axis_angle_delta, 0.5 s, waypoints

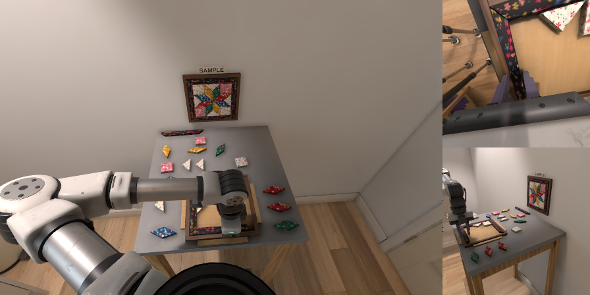R 508 -46 28, 2 2 -100, 100 0 2, 29. Base. Head -4 46. Camera 251 -6 642, 70 -5 -72, -8 -100 0

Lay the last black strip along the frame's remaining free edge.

position: 0.0 0.0 1.8; rotation: 0.96 -0.30 0.02 0.1
base: -0.1 0.1 0.0
